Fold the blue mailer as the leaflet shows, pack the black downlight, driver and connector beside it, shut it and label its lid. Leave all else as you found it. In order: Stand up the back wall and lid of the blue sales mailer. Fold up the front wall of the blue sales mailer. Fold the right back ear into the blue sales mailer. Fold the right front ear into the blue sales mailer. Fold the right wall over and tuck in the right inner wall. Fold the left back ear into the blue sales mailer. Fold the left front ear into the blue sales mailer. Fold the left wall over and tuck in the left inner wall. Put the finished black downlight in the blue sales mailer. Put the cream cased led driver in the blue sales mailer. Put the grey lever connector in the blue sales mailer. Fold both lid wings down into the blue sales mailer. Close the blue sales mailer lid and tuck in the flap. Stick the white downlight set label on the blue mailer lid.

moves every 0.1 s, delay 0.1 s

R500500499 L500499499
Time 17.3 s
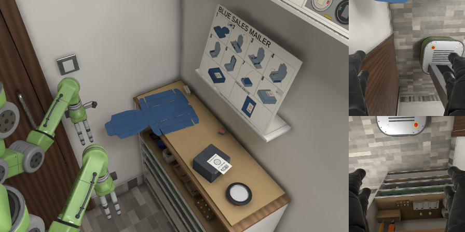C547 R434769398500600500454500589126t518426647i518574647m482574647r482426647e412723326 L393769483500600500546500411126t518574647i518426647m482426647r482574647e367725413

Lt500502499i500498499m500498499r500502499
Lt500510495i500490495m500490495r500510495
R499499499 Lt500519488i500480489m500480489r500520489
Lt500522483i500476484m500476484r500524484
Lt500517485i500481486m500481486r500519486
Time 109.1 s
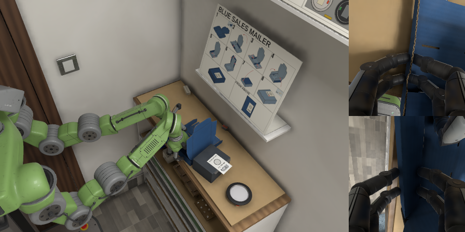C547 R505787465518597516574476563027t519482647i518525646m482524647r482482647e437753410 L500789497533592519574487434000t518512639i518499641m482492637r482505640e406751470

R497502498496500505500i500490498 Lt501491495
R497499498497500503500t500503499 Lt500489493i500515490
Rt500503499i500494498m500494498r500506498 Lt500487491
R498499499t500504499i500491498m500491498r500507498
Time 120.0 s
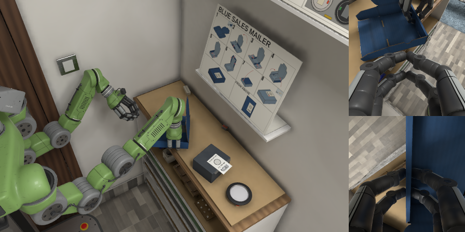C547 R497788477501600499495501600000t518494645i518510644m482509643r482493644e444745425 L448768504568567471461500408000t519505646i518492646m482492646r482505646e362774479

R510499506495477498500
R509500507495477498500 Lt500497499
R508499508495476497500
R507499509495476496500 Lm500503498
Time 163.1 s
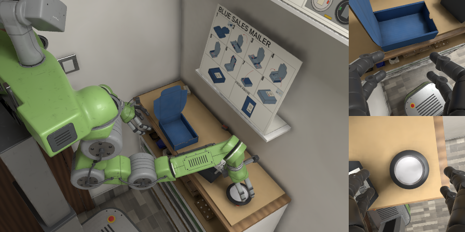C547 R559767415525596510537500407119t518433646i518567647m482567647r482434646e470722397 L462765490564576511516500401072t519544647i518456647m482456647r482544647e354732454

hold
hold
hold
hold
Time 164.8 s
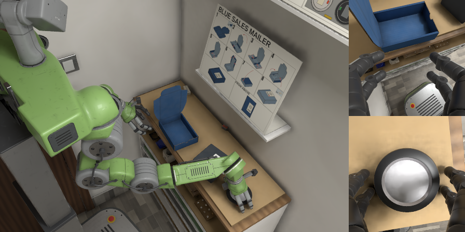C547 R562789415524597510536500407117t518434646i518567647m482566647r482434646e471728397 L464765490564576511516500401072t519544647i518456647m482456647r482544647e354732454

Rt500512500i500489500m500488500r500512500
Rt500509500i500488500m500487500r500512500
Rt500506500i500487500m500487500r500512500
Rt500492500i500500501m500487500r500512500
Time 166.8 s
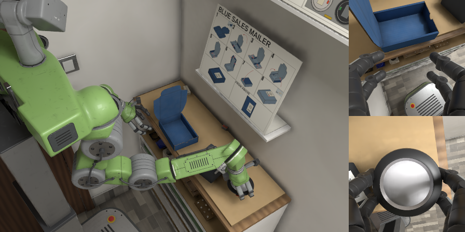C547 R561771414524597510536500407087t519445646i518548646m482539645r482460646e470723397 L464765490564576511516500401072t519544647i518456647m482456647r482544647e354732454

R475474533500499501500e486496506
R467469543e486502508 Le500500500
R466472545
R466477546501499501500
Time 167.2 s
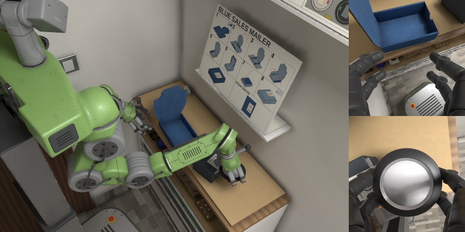C547 R551762427524597510537500407087t519446646i518548646m482539645r482460646e466722398 L464765490564576511516500401072t519544647i518456647m482456647r482544647e354732454

R466480546
R466486546501499501500
R465491547501498501500
R464496548501498500500
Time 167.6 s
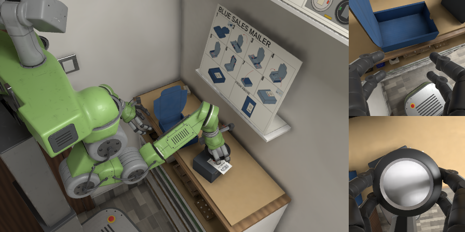C547 R536755448524597511538501408087t519446646i518548646m482539645r482460646e460719401 L464765490564576511516500401072t519544647i518456647m482456647r482544647e354732454

R464501548501498500500
R465507547501498500500
R465512547502498500500
R466517546502498499500
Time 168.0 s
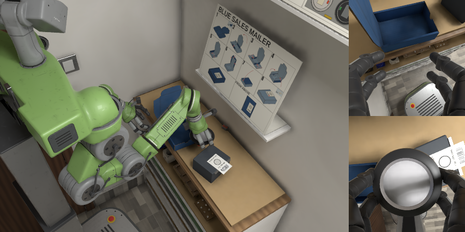C547 R523757465524596512540501409087t519446646i518548646m482539645r482460646e457718404 L463765490564576511516500401072t519544647i518456647m482456647r482544647e354732454

R467520544502497499500
R467525543502497499500
R468528542502497499500
R470531540503497499500
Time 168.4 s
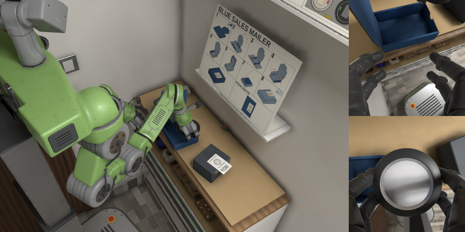C547 R508768485526596514544502410087t519446646i518548646m482539645r482460646e456721410 L463765491564576511516500401072t519544647i518456647m482456647r482544647e354732454

R472531537503497499500
R482521523
hold
Ri501449487m501459488r501543487
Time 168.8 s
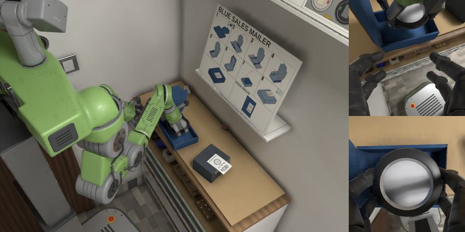C547 R500776496526595517546503411087t519446646i518548646m482539645r482460646e455724414 L463765491564576511516500401072t519544647i518456647m482456647r482544647e354732454

R500499498i501449487m501459488r501543487
Ri501449487m501459488r501543487
Ri501449487m501458488r501543487
R499504502i501449487m501458488r501543487
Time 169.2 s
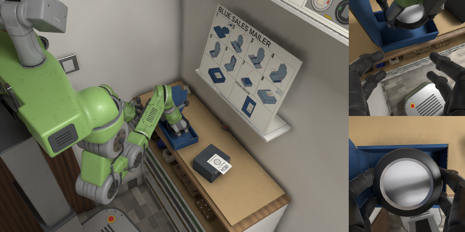C547 R500776496526595517546503411087t519446646i518548646m482539645r482460646e455724414 L463765490564576511516500401072t519544647i518456647m482456647r482544647e354732454

R497513505i501449487m501459488r501543487
R497520507i501449487m501459488r501543487
R497520506i502449487m502459488r502543487
R498518505i502449487m502458488r502543487
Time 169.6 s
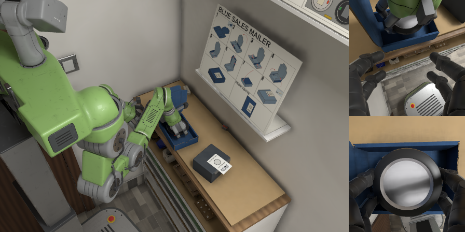C547 R499783498526595517546503411087t519446646i518548646m482539645r482460646e455726416 L463765491564576511516500401072t519544647i518456647m482456647r482544647e354732454

R498516502i502449487m502458488r502543487
R499511500i502449487m502459488r502543487
Ri502449487m502459488r502543487
Ri502449487m502459488r502543487
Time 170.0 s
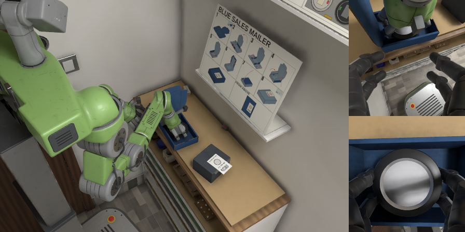C547 R499788499526595517546503411087t519446646i518548646m482539645r482460646e456727416 L463765491564576511516500401072t519544647i518456647m482456647r482544647e354732454

Ri502449487m502458488r502543487
R499501499i502449487m502459488r502543487
Rt499518501i501473498m501478497r501523497
Rt500499500i500500501m500500501r500501501
Ri500500501r500500501
R500501498t500499500i500499500m500501500r500501500
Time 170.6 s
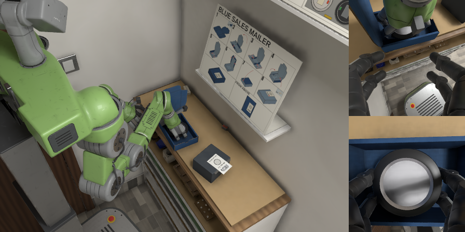C547 R499788499526595517546503411090t519444646i518550647m482540646r482459646e455727416 L463765491564576511516500401072t519544647i518456647m482456647r482544647e354732454

Rt500499500i500499500m500502500r500501500
Rt500499500i500501500m500503500r500500499
Rt500495500i500507500m500514501r500489500
Rt499490500i500514500m500526501r500480500
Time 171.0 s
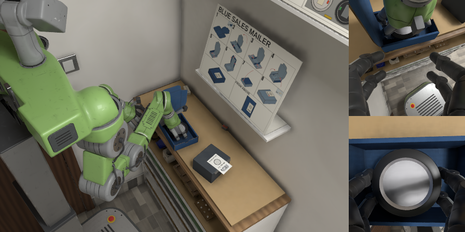C547 R499788499526595517546503411096t519441646i518553647m482541645r482455646e456727416 L463765491564576511516500401072t519544647i518456647m482456647r482544647e354732454

Rt499493500i500513499m500529499r500481499
R500502498500500501500t499500500i500505499m500525497r500491499
Rt500505501i500497500m500515497r500499500
Rt500505500r500502500
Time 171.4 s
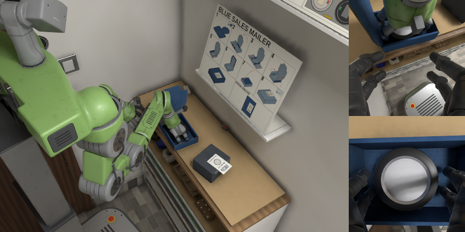C547 R499788499526595517546503411115t518434646i518565646m482567645r482437646e456727417 L463765491564576511516500401072t519544647i518456647m482456647r482544647e354732454

Rm500494501
Rm500489502r500502500
Rm500488502
Rm500490502
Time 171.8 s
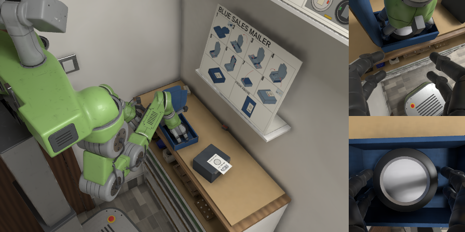C547 R499788499525595517546503411107t518439646i518561647m482568645r482439646e456727416 L463765491564576511516500401072t519544647i518456647m482456647r482544647e354732454

Rm500491502
Rm500491502
R500499500501500503500
R501495499503499509500m500492502
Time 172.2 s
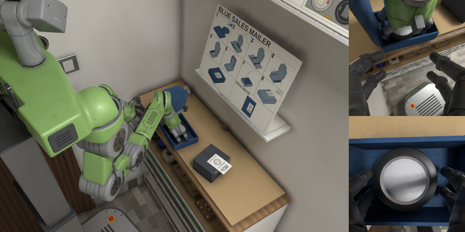C547 R499788499525595517546503411107t518439646i518561647m482563646r482439646e456727417 L463765490564576511516500401072t519544647i518456647m482456647r482544647e354732454

R502492499505498514500m500493502
R502491498506498515500m500497501
R502490499507498515500m500503500
R501490499508498515500m500505499
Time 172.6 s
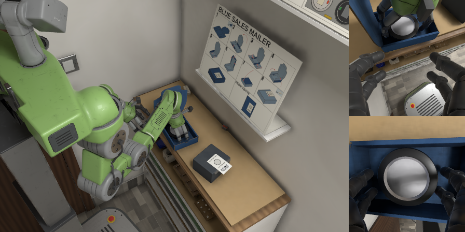C547 R499785499504597524546520413106t518439646i518561647m482557648r482439646e459725416 L463765491564576511516500401072t519544647i518456647m482456647r482544647e354732454

R501490500509498514500
R500491501510498513500
R499492503511498512500
R498492504512499511500
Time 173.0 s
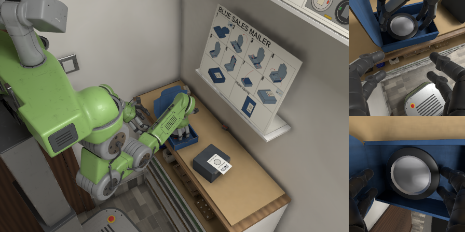C547 R499781500485592537543540419107t518439646i518561647m482561647r482439646e463724415 L463765491564576511516500401072t519544647i518456647m482456647r482544647e354732454

R497493505512499510500
R496494507512499508500
R497495506509500505500
R498497503
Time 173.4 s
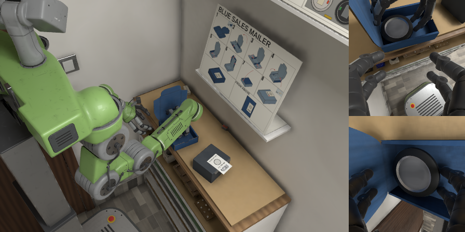C547 R498778503475583550538556427106t518439646i518561647m482561647r482439646e464725413 L464765491564576511516500401072t519544647i518456647m482456647r482544647e354732454

R499499500501500501500
hold
R499500499
R500492498t500507501i500495500m500495500r500507501 L494501501499496508500e508503505
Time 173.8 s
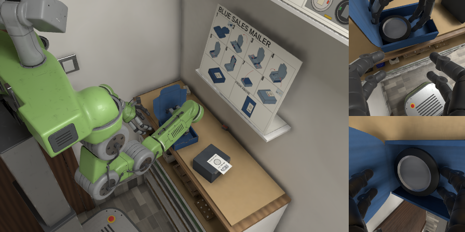C547 R498778503474582551538557427106t518439646i518561647m482561647r482439646e464725413 L463765491564576511516500401072t519544647i518456647m482456647r482544647e354732454

R503479495500501499500t500512501i500489500m500489500r500513501 L483503505497489521500e525507514
R512473494500503494500t500512500i500489500m500488500r500513500 L476504512496483531500e540507519
R523478495498505489500i500489500m500488500r500511500 L474505519496482533500
R533486496497507483500i500488500m500488500r500511500e499502500 L476505526496483531500e529494510
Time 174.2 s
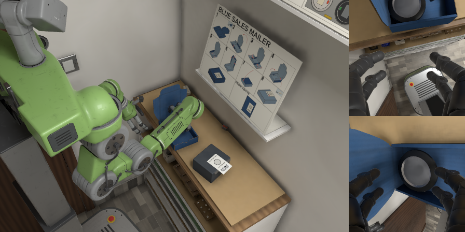C547 R501771502480583551539555426084t518451647i518551647m482550647r482451647e463723412 L456767494537592515532503405072t519544647i518456647m482456647r482544647e362734458

R540491497498509479500t500503500i500488500m500488500r500512500 L478505533496485528500
R545497498498509474500t500505500i500488500m500488500r500512500 L484504541496488523500
R550502501497509469500t500508500i500488500m500488500r500511500 L491504548496491516500
R553506503497509465500t500509500i500495500m500495500r500505500 L499504552498494508500
